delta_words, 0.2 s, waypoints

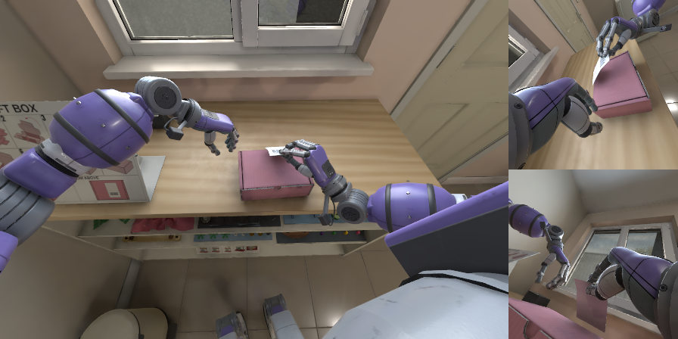R 86 382 333, -72 27 64, -16 -96 23, 0, tips 16 39 124, 21 51 126, 3 47 124, -12 47 122. L -90 402 364, 0 100 0, -90 0 -45, 24, tips 15 -27 124, 21 -66 125, 4 -67 125, -12 -67 122. Base. Head -18 54. Camera 1389, 0 81 59, 100 0 0

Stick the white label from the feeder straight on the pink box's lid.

R right 2 down 13 near 7 tipright 1 open 1t500514495i499492496m502493496r500500500 L close 1t500500500i500500500m500500500r500500500 B500500500
